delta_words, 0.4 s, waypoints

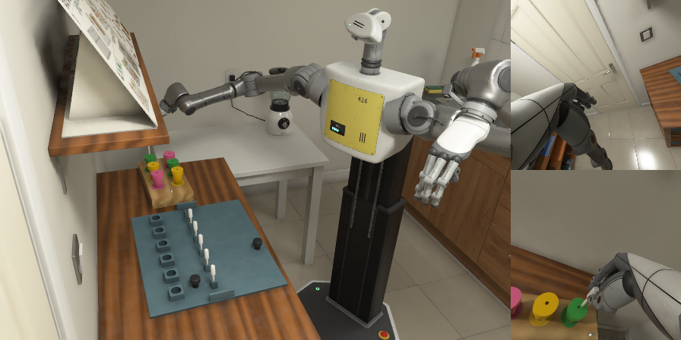R -434 841 1736, -10 99 -10, -99 -10 -3, 2, tips 17 41 134, 26 64 136, 6 54 131, -11 46 62. L 385 474 786, 0 100 0, 73 0 68, 104, tips 9 10 133, 25 -112 135, 7 -113 135, -11 -113 131. Base. Camera 1901, 1 49 87, 100 -2 0

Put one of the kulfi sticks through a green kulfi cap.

R right 1 down 8 tipnear 1 close 2t500501500i499494498m501505503r500499502 L right 0 tipaway 0 B500500500
